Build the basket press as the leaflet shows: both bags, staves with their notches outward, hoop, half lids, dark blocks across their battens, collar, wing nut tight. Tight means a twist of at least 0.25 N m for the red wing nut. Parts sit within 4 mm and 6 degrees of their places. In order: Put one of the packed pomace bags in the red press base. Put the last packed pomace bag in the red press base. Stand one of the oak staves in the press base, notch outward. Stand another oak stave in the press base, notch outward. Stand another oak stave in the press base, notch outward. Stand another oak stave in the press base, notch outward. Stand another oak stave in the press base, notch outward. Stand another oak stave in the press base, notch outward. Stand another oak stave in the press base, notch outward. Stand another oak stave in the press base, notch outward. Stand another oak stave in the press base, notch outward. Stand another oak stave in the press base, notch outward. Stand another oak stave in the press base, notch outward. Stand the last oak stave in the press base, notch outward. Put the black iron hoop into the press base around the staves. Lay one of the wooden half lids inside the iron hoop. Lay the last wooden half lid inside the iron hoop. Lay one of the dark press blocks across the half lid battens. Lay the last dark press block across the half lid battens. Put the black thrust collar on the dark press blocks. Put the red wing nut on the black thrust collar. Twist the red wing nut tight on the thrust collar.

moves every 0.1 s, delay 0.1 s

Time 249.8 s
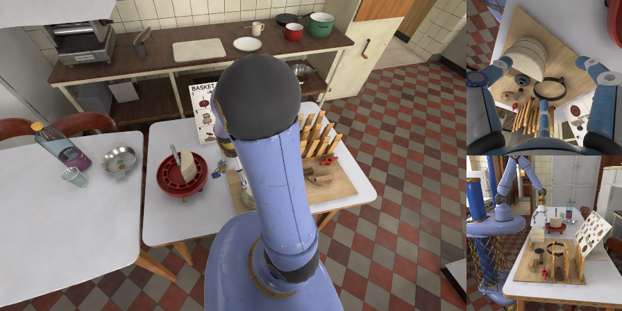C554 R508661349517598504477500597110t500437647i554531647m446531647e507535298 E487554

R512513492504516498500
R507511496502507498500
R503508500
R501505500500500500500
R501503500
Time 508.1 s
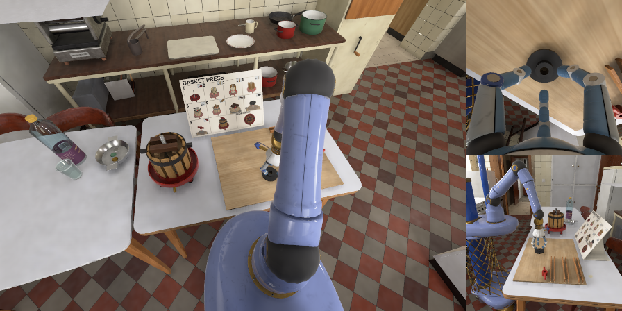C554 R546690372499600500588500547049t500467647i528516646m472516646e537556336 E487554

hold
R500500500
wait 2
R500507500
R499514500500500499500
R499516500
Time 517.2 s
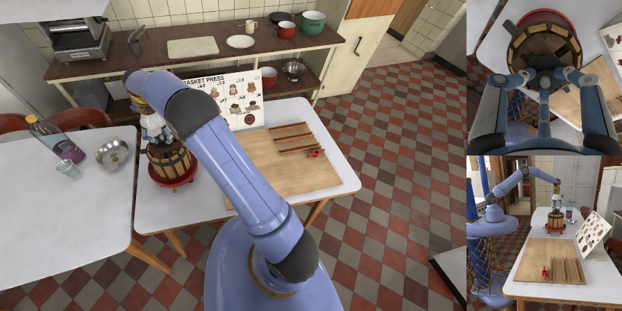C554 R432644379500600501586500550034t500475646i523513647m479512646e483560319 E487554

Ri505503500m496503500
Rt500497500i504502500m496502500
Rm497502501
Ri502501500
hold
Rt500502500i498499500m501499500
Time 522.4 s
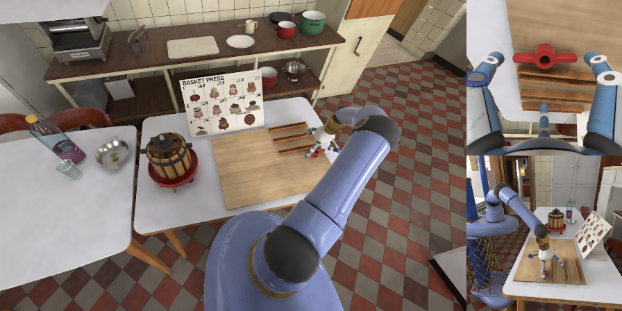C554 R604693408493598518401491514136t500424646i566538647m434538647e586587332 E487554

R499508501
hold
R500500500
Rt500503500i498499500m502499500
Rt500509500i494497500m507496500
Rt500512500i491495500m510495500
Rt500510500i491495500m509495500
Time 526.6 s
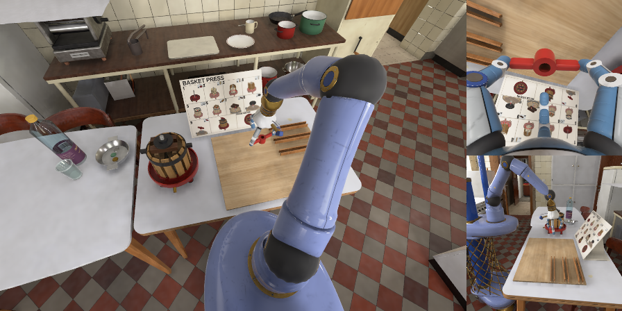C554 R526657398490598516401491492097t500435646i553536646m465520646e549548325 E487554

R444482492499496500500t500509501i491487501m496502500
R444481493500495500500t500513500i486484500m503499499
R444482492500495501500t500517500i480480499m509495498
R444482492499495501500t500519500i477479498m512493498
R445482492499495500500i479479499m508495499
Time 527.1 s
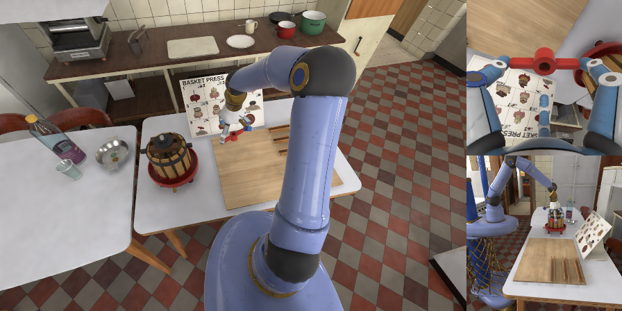C554 R495648394489598515402491483100t500435646i554535646m462522646e535544323 E487554

R444482493500495500500t500517501i483479500m502499501
R444482492500495500500t500514501i489481500m495503501
R444482492500496501500t499511501i492484500m491505501
R444482492500496501500t499510501i494486501m491505501e477509507
R444482492500495500500t500508501i494488501m492505501
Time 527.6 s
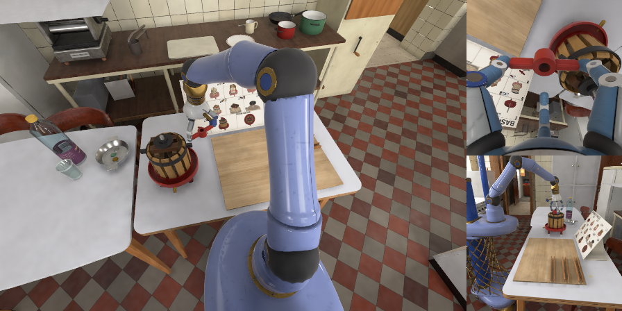C554 R463638389488598513404491475097t500434646i553536646m465520646e521546325 E487554

R445483493500495500500i493489501
R445484493500496501500t500512501i488486501m501499500
R450486493500496501500t500516501i482482500m508495499
R460489494501496501500t500520501i476479499m513492498
R474495496i476478499m511493498
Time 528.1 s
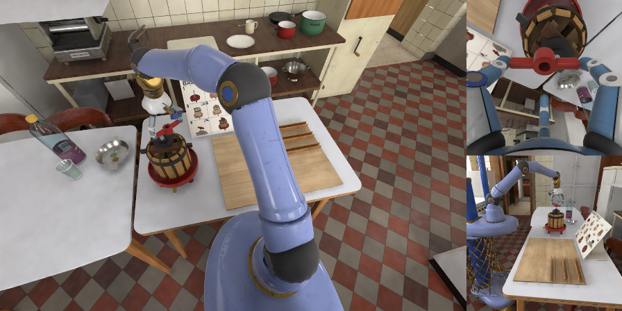C554 R433629385487598511406491467101t500434646i555535646m461523647e504555329 E487554

R490502498t500518500i481479499m505497499
R498506499t500515501i486479500m497502501
R501504500t499512501i491482500m492505501
R501502500t499510501i493485500m490506501
Rt499509501i494487501m491505501
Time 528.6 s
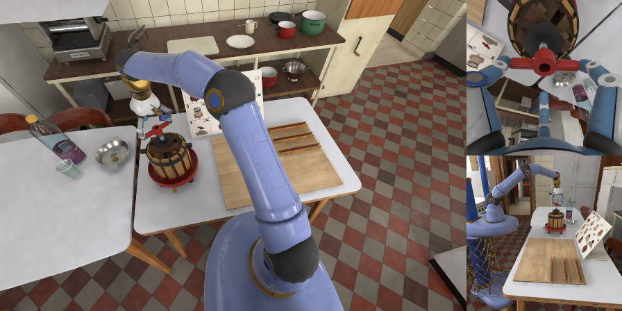C554 R426630384486598512407491465096t500435646i552536646m467519646e500558329 E487554

Rt500508501i493488501m493504501
Rt500510501i490486501m499501500
Rt500514501i484483500m506497499
Rt500519500i477479499m512493498
Rt500520500i476478498m512493498
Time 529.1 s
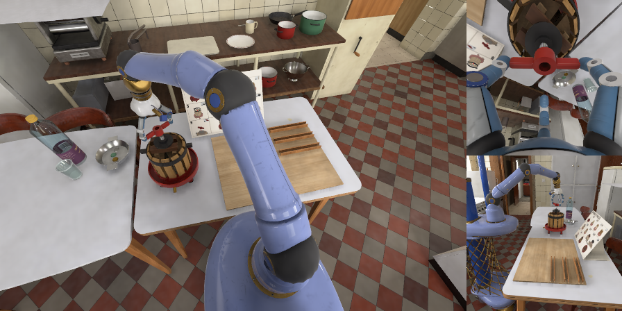C554 R426630384486598512407491465102t500434646i555535646m460523647e500558329 E487554

Rt500519500i480478499m507496499
Rt500516500i485479499m499501500
R501500500t499513500i490481500m493504501
Rt499510501i493484501m490506502
Rt499509501i494487501m491505501
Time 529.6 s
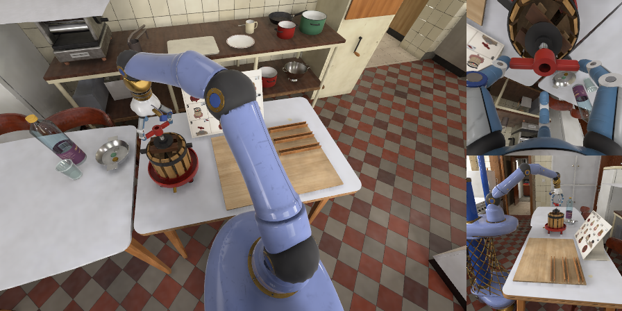C554 R426630384486598512407491465095t500435646i553536646m468519645e500558329 E487554

R500499499t500508501i493489501m492504501
Rt500510501i491488501m497502500
Rt500513501i486484500m503498499
R501501499500499500500t500517501i480480500m510494499
R502503499501499500500t500520501i477479499m512493498
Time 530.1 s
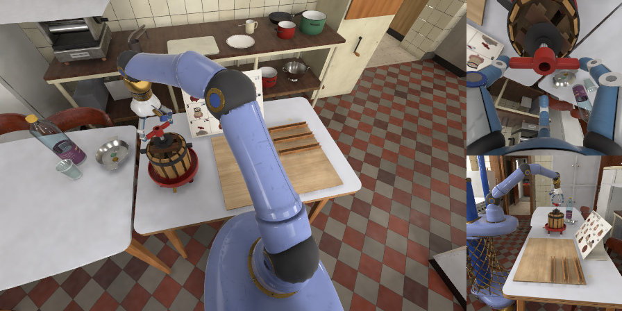C554 R426630384486598512407491465103t500434646i555535646m459524647e500558329 E487554

R502503499501499501500t500519501i479479499m508495499
R502503498501499501500t500517501i484479499m502499500
R502504498501499501500t500514501i488481500m495503501
R502504499501499501500t499512501i492483500m492505501
R502503499t499510501i494486501m491505501
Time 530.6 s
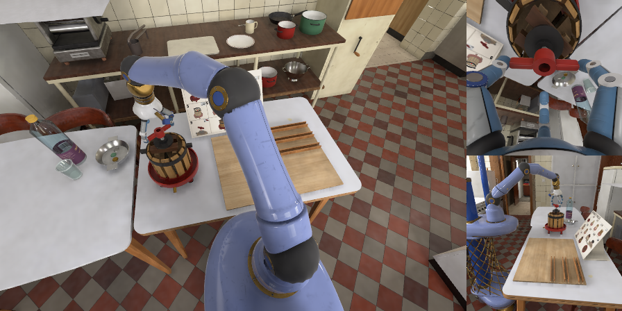C554 R427633384484598514408490463095t500434646i552536646m468518646e502556329 E487554

R501503499t500509501i494488501m492505501
R500504500i492488501m496503501
R500504500500499500500t500513501i486485501m502499500
R501505499t500517500i482480499m509495498
R501498499500500500500t500520500i478477498m513492497
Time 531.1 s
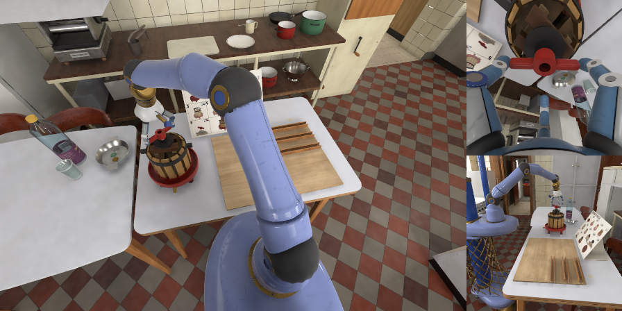C554 R427635384483598514408490462103t500434646i554536646m459524647e502556329 E487554

Ri480476498m510494498
Rm505497499
Ri482475498m501499500
hold
hold
R502499501500508500500t499515501i488478500m495503502
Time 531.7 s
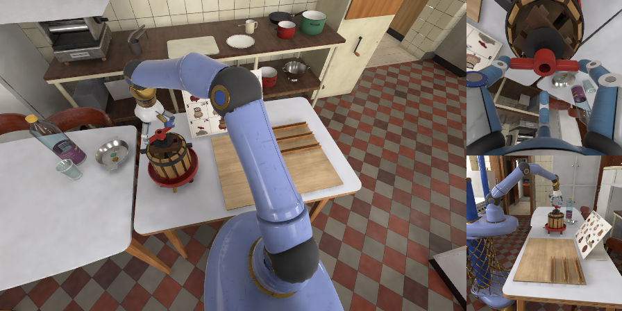C554 R427635384483597514408490462092t500435646i552536646m471517645e502556329 E487554

R503500502500517500500t499512501i491482500m492505502
R505500503499527500500t499510501i493485501m490506502
R507500503499536499500t499508501i494487501m491505501
R510500503499544499500t500507501i494488501m493504500
R511500502500549499500t500508501i492486501m497502500
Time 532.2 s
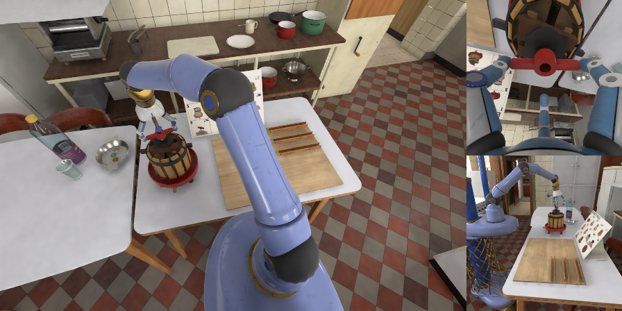C554 R430635386492598520401490509102t500435646i554537646m460523647e498555325 E487554

R512501500500552499500t500512501i488483501m503498500
R512501497500553499500t500515501i481479500m509495499
R512501495500555499500t500518500i477476498m513492497
R511501494500554499500i479476499m510494498
R510501492500553499500t500515500i481477499m503498499
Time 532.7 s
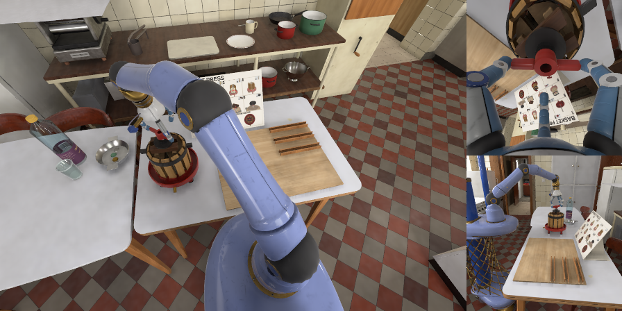C554 R436635385513598518456490589094t500437646i554537646m468518645e489557321 E487554

R509500491499554499500t500513500i485480500m496503501
R507501490499553499500t500510501i488482501m491505502
R504501490500549499500t500508500i490485501m490506501
R503500491499542499500t500507501i491487502m491505501
R501500492499534499500i490489501
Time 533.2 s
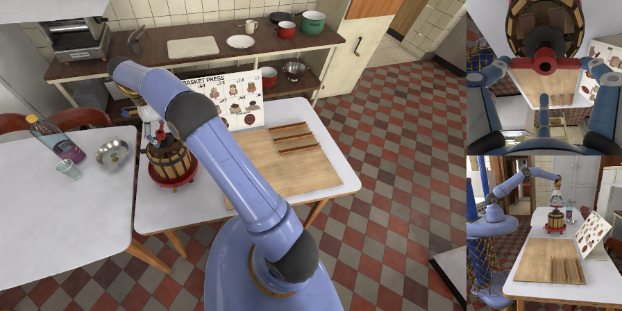C554 R439635379522598499551490586101t500435646i557535645m461522646e482564322 E487554

R501499495499522499500t500510501i486487501m501500500
R501498497499511500500t500514500i479484500m507496499
Rt500519500i473481499m513493498
R501498499499501500500t500520500i473481499m511493498
Rt500518501i476482500m506497499
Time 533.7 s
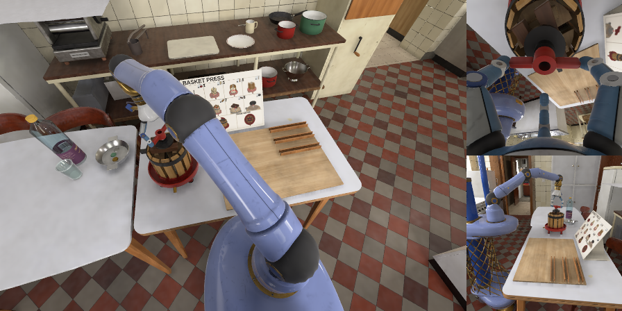C554 R439635377521597492573489567097t500435646i556534646m467519645e481566322 E487554

Rt500516500i480483500m498501500
Rt500512501i486485501m492505502
R503493499499498501500t500510501i489487501m489506502
R502488500499496502500t500508501i491488501m490505501
R500487501498487504500i490490501m493504500
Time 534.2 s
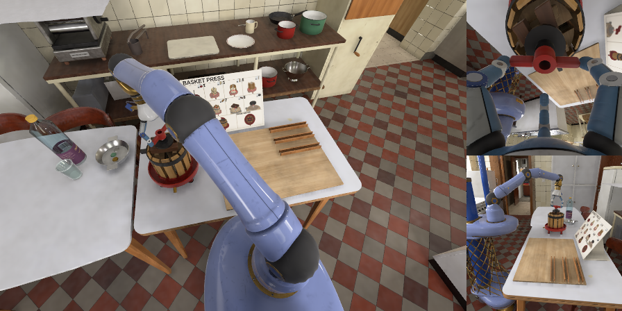C554 R439634377522597492573490568101t500434646i556534646m462522647e481566322 E487554

R497490501498477506500t500511501i486487501m500500499
R495495501497469507500t500512500i482487500m506497499
R494500501497463507500t500510499i484489499m508495499
R495500503498461507500t500500499i502502500m492504501
R496499503499469506500t500497500
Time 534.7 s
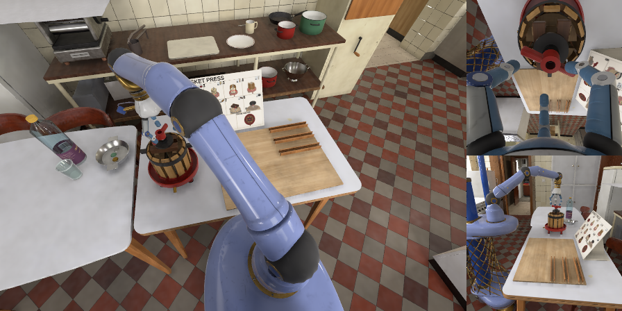C554 R437631378514599496529499596075t500449646i539522646m464521646e484563323 E487554

R498499501499485503500
hold
hold
R500500500500500500500
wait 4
Rm500501500
Rt500495502i504503501m496503501
Rt500490502i512507501m488507501
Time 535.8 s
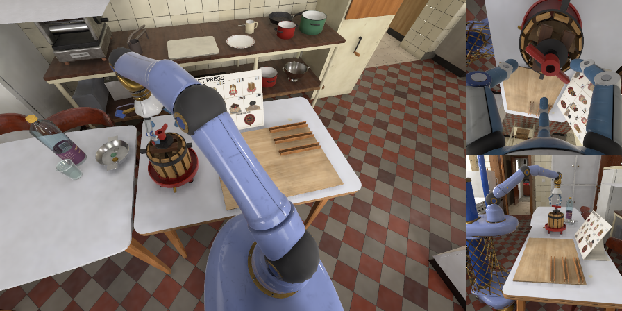C554 R436631378511599498508501600094t500445647i548527647m453527647e486561323 E487554

Rt500480501i517510501m483510501
Rt500479499i517510499m483510499
Rt500487499i513507498m487507498
Rt500492498
Rt500496499m497502499
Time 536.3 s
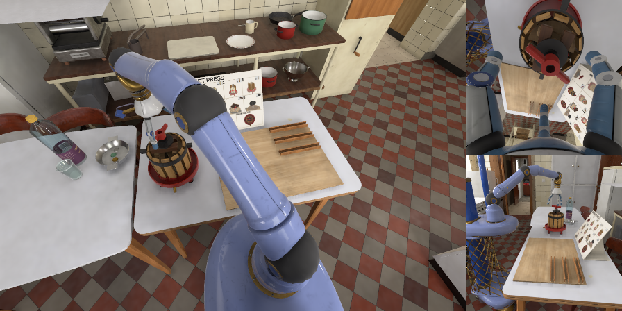C554 R436631378511599498508501600142t500420647i569540647m431540647e486561323 E487554

hold
R503501500500500501500t500501500
R511506500501500503500t500501500
R521510499501500505500
R528511498501500506500
